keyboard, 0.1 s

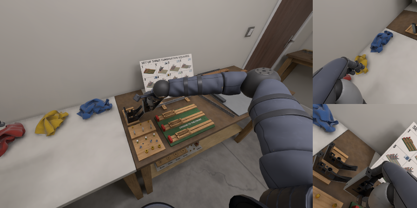R -38 452 466, -2 100 3, -42 -3 91, 13, tips 15 32 124, 24 60 125, 6 60 125, -10 42 57, -22 41 52. L -437 258 140, 0 100 0, 24 0 -97, 96, tips 15 12 123, 21 -106 124, 4 -106 125, -13 -107 122, -28 -104 102. Base. Camera 564, 0 68 74, 100 0 0

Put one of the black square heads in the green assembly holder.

R> d21 f3 s12 x13
